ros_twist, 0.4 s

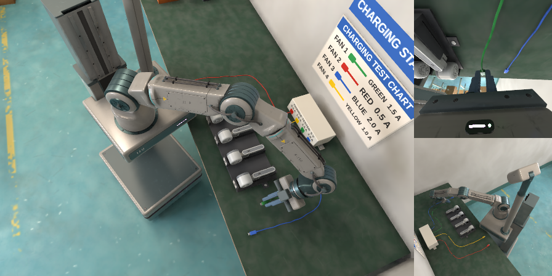R 619 174 64, -27 -52 -81, 94 -31 -11, 11. Base. Camera 592 -161 991, -30 32 -90, 65 76 6

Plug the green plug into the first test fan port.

twist: {linear: {x: -0.017, y: 0.181, z: 0.086}, angular: {x: 0.55, y: 0.23, z: 0.43}}
gripper: {position: 0.000}
cmd_vel: {linear: {x: 0.000, y: 0.000}, angular: {z: 0.000}}
